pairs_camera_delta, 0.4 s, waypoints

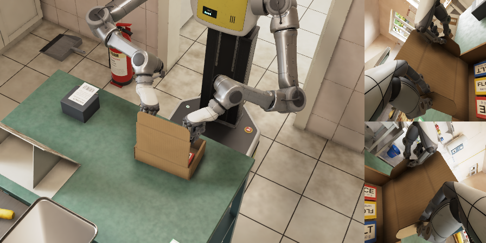R -135 10 1778, -26 86 44, 42 51 -75, 0, tips 16 32 133, 20 46 131, 7 47 77, -11 43 68. L 28 72 1730, -18 89 42, 93 1 38, 0, tips 17 -42 132, 24 -54 132, 7 -48 68, -11 -46 60. Base. Camera 2362, 5 -66 -75

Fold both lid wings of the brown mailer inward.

R: position x=+1 y=+1 z=-2 rotation rx=-0.1 ry=+1.3 rz=+1.6 thumb thumb_x=+1 thumb_y=+16 thumb_z=-5 index index_x=+2 index_y=-10 index_z=-4 middle middle_x=+0 middle_y=+0 middle_z=-5 ring ring_x=+0 ring_y=+1 ring_z=-5 | L: position x=-3 y=+0 z=+1 rotation rx=-0.3 ry=-0.8 rz=-1.4 thumb thumb_x=+2 thumb_y=-22 thumb_z=-8 index index_x=-3 index_y=+16 index_z=-8 middle middle_x=+0 middle_y=+1 middle_z=+0 ring ring_x=+0 ring_y=+0 ring_z=+0 | base forward=+0 left=+0 turn_left=+0.0
